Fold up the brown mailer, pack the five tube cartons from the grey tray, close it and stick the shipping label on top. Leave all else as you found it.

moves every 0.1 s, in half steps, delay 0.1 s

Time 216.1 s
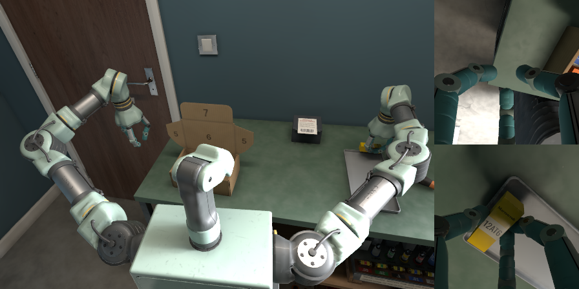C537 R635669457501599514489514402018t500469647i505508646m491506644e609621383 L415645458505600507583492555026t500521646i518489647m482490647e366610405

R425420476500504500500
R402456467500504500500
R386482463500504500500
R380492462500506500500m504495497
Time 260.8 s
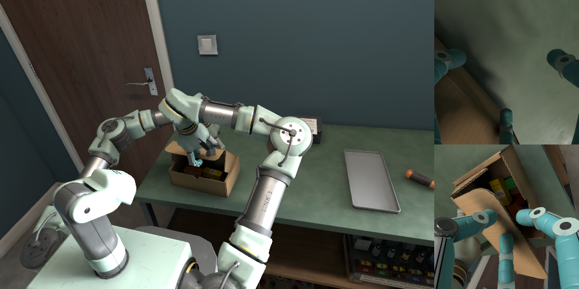C537 R476638420512594532402517487026t500479646i518511646m482510647e533597378 L483667472513593535534463587100t500558647i550471647m450471646e408619429

hold
Rm500501500
R501498496
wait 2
Rm501501500
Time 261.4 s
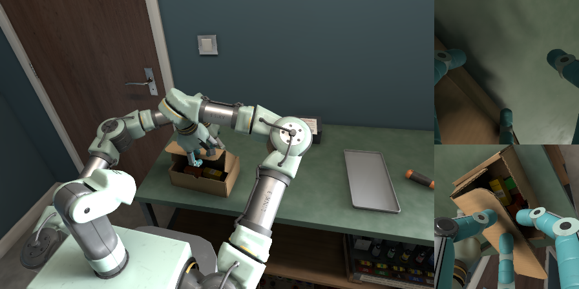C537 R476638420512594532402517487027t500479646i518511646m481510647e533597378 L483667472513593535534463587100t500558647i550471647m450471646e408619429

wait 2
R497512492
R494526485
R492536481
R492536481502500500500
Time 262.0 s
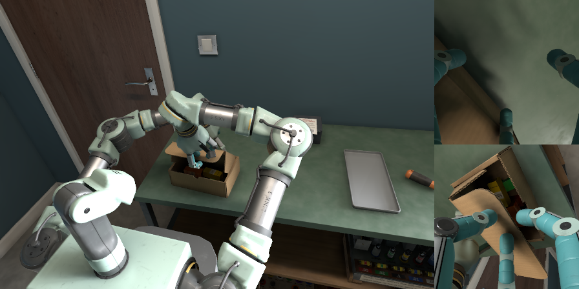C537 R476641418513594532402517487027t500479646i518511646m481511647e533599379 L483667472513593535534463587100t500558647i550471647m450471646e408619429

R495534489508500497500m501500500
R498530498517500494500
R500526502525500491500
R500522502532500488500
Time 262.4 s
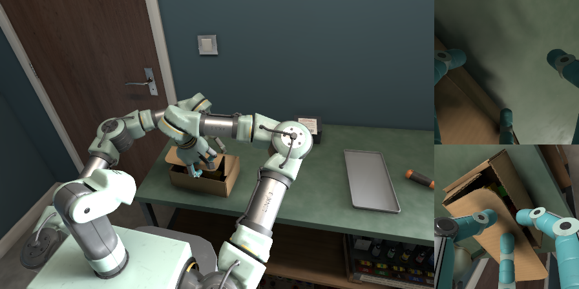C537 R475647417515591538403520489026t500479646i518511646m483511646e534602381 L483667472513593535534463587100t500558647i550471647m450471646e408619429

R500520502534500484500
R502518502536500485500
R501520504536500485500
R501520504538500487500m498499500
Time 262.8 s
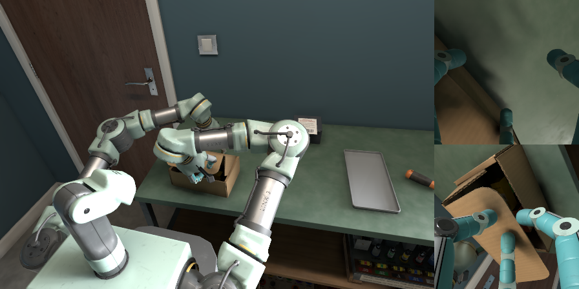C537 R475650418521581555405530493025t500479646i518511646m484511646e532601381 L483667472513593535534463587100t500558647i550471647m450471646e408619429

R501518506538502485500m497499501 Lm500500501
R501518506536502485500
R503518508536500485500m497499501e451474507 Lm499500500
R503518510536500487500m496500501e439464502
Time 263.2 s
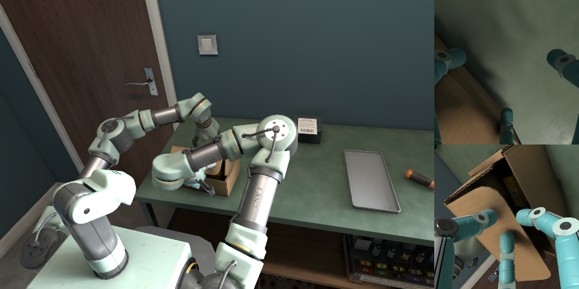C537 R476654420529560574408540503025t500479646i518511646m484510646e524596383 L483667472513593535534463587099t500558647i550472647m450472647e408619429

R503518510536500487500m496500502e409438490
R502518512534500486500m495501502e380422480 Lm499498500
R508516517521500491500e410442480 Lm499497500
R511514522506500497500m496502502e471480492 Li500499500
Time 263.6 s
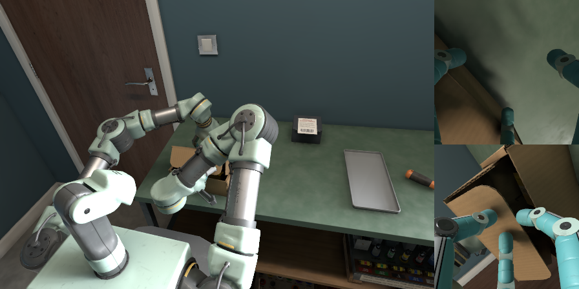C537 R477656422533542585412545512025t500479646i518511646m483509646e510587381 L483667472513593534534463587099t500558647i550472647m450473647e408619429

R511512524485502506500m496503502e543510498 Lm499496500
R510506517472502510500t500495500i504502500m492506502 Li500498500
R501482494468500514500t500486500i511506500m483511501
R492456473470500512500t500483500i514508500m479515500 Lm499497499
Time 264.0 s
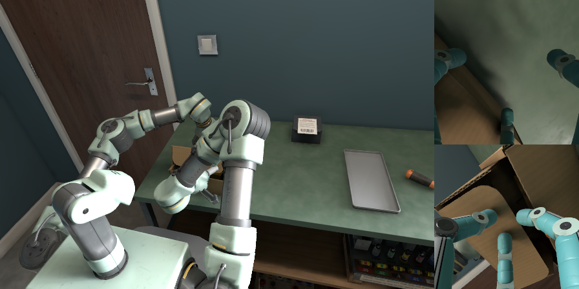C537 R479659426532547582411544510030t500477646i520512646m479509646e514585378 L482667472513593534533463587100t500558647i551471647m450472647e408619429

R489432464477500509500t500488500m479515500 Lm499497499
R492420471481500508500t500499500i503502500m489509500
R499414490485500506500t500494500i506504500m488508499
R505412507487500506500t500492500i507504500m495503499 Lm499497500
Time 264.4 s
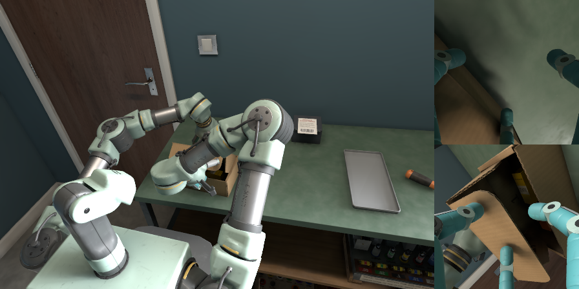C537 R477648420529560574408540504064t500464647i531518647m460524647e523580369 L482667472513593534534463587100t500558647i550471647m450471646e408619429

R509414519487500504500m501499500e534482456
R509420523489500505500m505496500
R506444517i502501500 Lm500498500
Rm503498500
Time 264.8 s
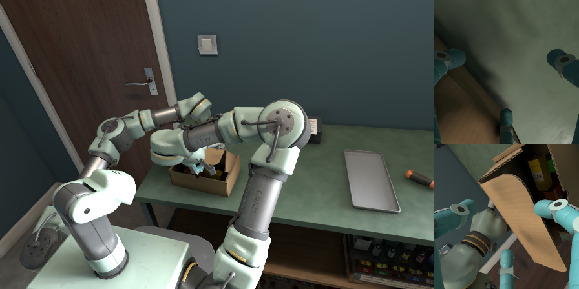C537 R479634423527566570407538501076t500456647i538522647m458525646e527577363 L483667472513593534534463587100t500558647i550471647m449470646e408619429

hold
hold
R506496517489500505500 L500500500
R514498532479498507500
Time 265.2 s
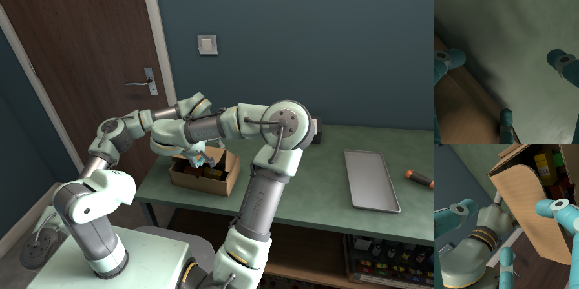C537 R479631424527567569407537500074t500455647i538522647m460523646e528577362 L483667472513593534534463587100t500558647i550471647m449470647e408620429

R516514532477500509500 L500500502m500499500
R509532519481500506500
R501544504487500504500 Li500501500
R496546497
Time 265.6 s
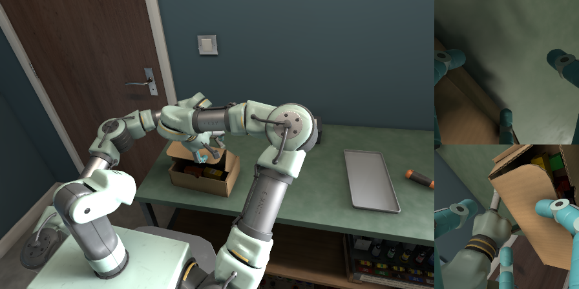C537 R481635429523577559405532496074t500455647i538522646m461523646e531582366 L483667473513593534534463587100t500558647i550470647m449470646e409620429

R497550494496500501500
R498550498i502501500 Lm501500500
R499550504
R503546510
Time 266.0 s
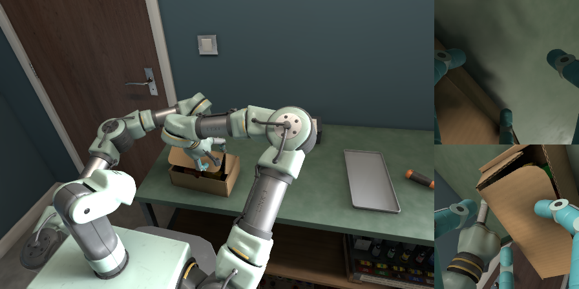C537 R481645429522579557405531495074t500455647i538522646m461523646e532586370 L483667473513593535534463587100t500558647i550471647m450470646e409620429

R503530508 Lm500501500
R501514504i501502501
hold
hold
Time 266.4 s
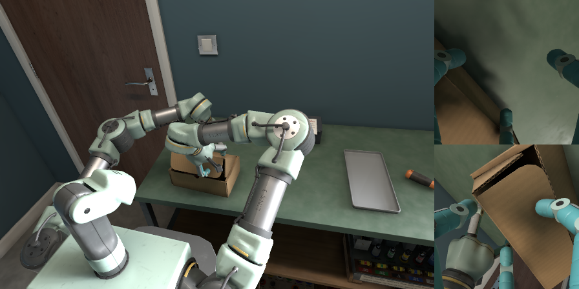C537 R482650430522579557405531494074t500455647i539522646m461523646e532588372 L483667473513593535534463587100t500558647i550471647m450470646e409620429

hold
R503500508
R508504517502498500500
R511506526
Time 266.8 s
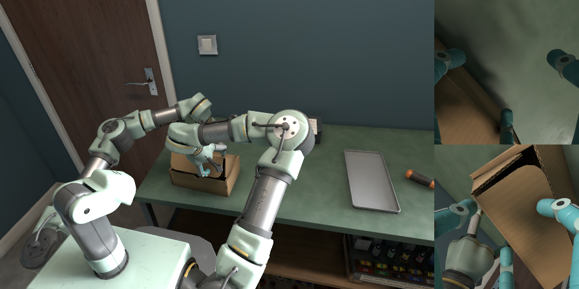C537 R482650432522579557405531494076t500455647i540524647m461523646e532589372 L483667473513593535534463587100t500558647i550471647m450471647e409620429

R509508525i499499500
R506512517
R501518504i497498500
R499520496i497498500
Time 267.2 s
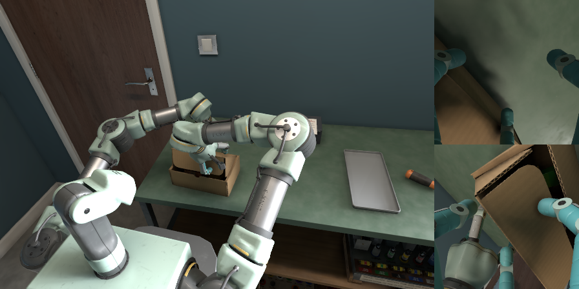C537 R483653435522579557405531494076t500455647i540524647m461523646e533592374 L483667473513593535534463587099t500558647i550471647m450472647e409620429

R497522494 Lm500498500
R497522496
R497520496i498499500
R499514496
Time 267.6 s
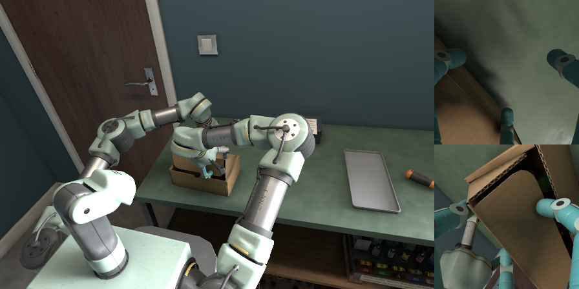C537 R483657434522579558405531494075t500455646i540523647m460523646e533593375 L483667473513593535533463587099t500558647i550471647m450472647e409620429

Lm500497500
hold
Ri497498500m501500501
Lm499497500
R498500498m502500501
R496500487i496498500e498496500
